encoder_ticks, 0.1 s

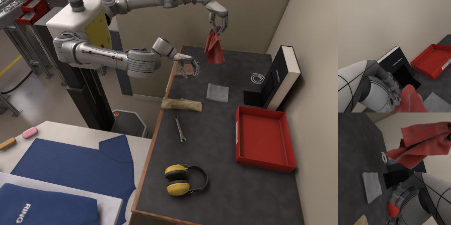R joints 93 37 -104 120 28 -88 81, 644 -42 1081, 39 -46 -80, 88 45 17, 27, tips 15 29 134, 25 72 135, 6 74 135, -11 73 132. L joints 77 45 -46 99 59 -80 50, 753 102 1280, 11 -12 -99, -96 26 -14, 0, tips 18 -48 132, 24 -61 135, 6 -59 134, -11 -57 131. Torso joints 808. Base. Camera 689 -902 1820, -12 61 -78, 98 19 -1
3101,2472,866,3416,2369,1042,2971,27,15,29,134,25,72,135,6,74,135,-11,73,132,2922,2565,1530,3177,2715,1134,2616,0,18,-48,132,24,-61,135,6,-59,134,-11,-57,131,808,0,0,2048

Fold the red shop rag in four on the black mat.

3120,2437,843,3406,2366,1037,2929,18,16,39,131,24,66,134,6,70,134,-11,73,132,2923,2566,1534,3172,2727,1142,2596,1,19,-62,125,23,-50,131,6,-55,132,-11,-57,131,807,0,0,2048
